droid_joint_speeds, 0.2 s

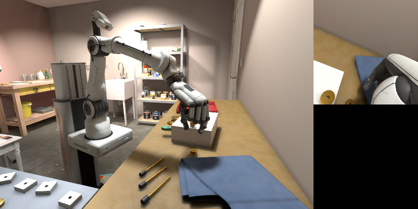R joints 1 7 101 -16 40 -1, 682 -3 117, 0 0 -100, 99 -11 0, 24, tips 21 35 177, 21 99 179, 9 62 105, -14 57 94, -31 56 85. Torso joints 375. Base. Camera 931 -650 385, -54 81 -24, 84 55 -2

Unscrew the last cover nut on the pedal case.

[-0.28, -0.09, -0.15, -0.95, 0.51, 1.22, 0.83, 0.000, 0.000, 0.000, 0.000, 0.000, 0.000, 0.000, 0.000, 0.000, 0.000, 0.000, 0.000, 0.000, 0.000, 0.000, 0.000, 0.000, 0.000, 0.00]
